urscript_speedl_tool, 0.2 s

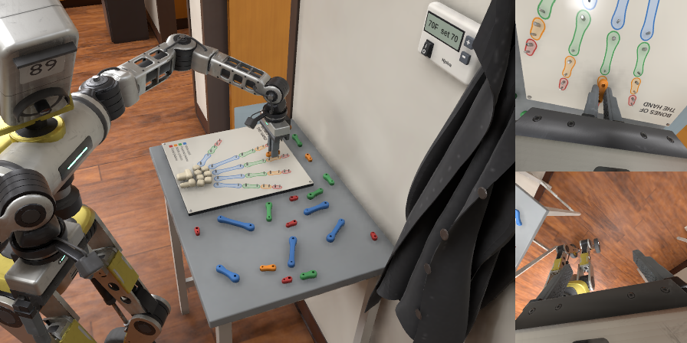R -281 615 442, 0 100 0, -24 0 -97, 110. L 60 869 1171, 0 100 0, -38 0 93, 10. Base. Camera 910, 1 63 78, 100 -1 0

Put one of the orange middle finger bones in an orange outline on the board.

speedl(in_tool([0.000, 0.000, 0.000, 0.00, 0.00, 0.00]), a=5) # right
rq_move(0) # right
speedl(in_tool([-0.005, -0.005, 0.014, 0.00, 0.00, 0.00]), a=5) # left
rq_move(254) # left
set_base([0.000, 0.000, 0.00])
